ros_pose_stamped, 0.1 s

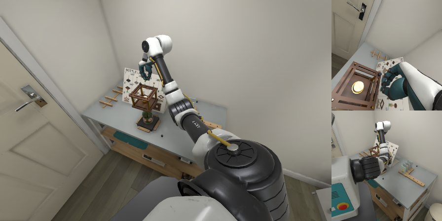R 602 -385 1095, 0 0 -100, 97 26 0, 6, tips 16 35 124, 24 58 125, 7 55 125, -10 43 55, -22 42 50. Base. Head -41 46. Camera 64 -58 1476, 51 -46 -73, -66 -75 1
pose: {position: {x: 0.6021, y: -0.3851, z: 1.0947}, orientation: {x: -0.609, y: -0.793, z: 0.000, w: 0.000}}
gripper: {position: 0.0062}
thumb: {thumb_x: 0.0158, thumb_y: 0.0354, thumb_z: 0.1243}
index: {index_x: 0.0242, index_y: 0.0580, index_z: 0.1250}
middle: {middle_x: 0.0068, middle_y: 0.0553, middle_z: 0.1253}
ring: {ring_x: -0.0100, ring_y: 0.0433, ring_z: 0.0554}
little: {little_x: -0.0221, little_y: 0.0419, little_z: 0.0504}
base: {forward: 0.0000, left: 0.0000, turn_left: 0.000}
head: {pan: -0.718, tilt: 0.802}

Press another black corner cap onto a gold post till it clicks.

pose: {position: {x: 0.6012, y: -0.3855, z: 1.0953}, orientation: {x: -0.609, y: -0.793, z: -0.001, w: 0.000}}
gripper: {position: 0.0000}
thumb: {thumb_x: 0.0165, thumb_y: 0.0457, thumb_z: 0.1212}
index: {index_x: 0.0228, index_y: 0.0532, index_z: 0.1233}
middle: {middle_x: 0.0063, middle_y: 0.0498, middle_z: 0.1229}
ring: {ring_x: -0.0102, ring_y: 0.0436, ring_z: 0.0553}
little: {little_x: -0.0217, little_y: 0.0419, little_z: 0.0503}
base: {forward: -0.0218, left: -0.0281, turn_left: 0.036}
